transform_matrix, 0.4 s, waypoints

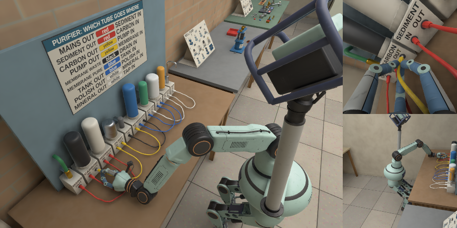R 616 441 853, 99 7 -9, -9 0 -100, 1, tips 0 -10 147, 8 6 146, -4 4 145. Base. Camera 48 754 1766, 37 -63 -68, -86 -51 0
matrix: 0.068 -0.088 0.994 0.616 -0.998 -0.001 0.068 0.441 -0.005 -0.996 -0.088 0.853; gripper: 0.001; thumb: 0.000 -0.010 0.147; index: 0.008 0.006 0.146; middle: -0.004 0.004 0.145
base: 0.000 0.000 0.000

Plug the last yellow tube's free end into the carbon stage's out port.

matrix: 0.069 -0.088 0.994 0.625 -0.998 -0.002 0.069 0.440 -0.004 -0.996 -0.088 0.843; gripper: 0.007; thumb: 0.000 0.010 0.134; index: 0.000 -0.006 0.140; middle: -0.001 -0.006 0.141
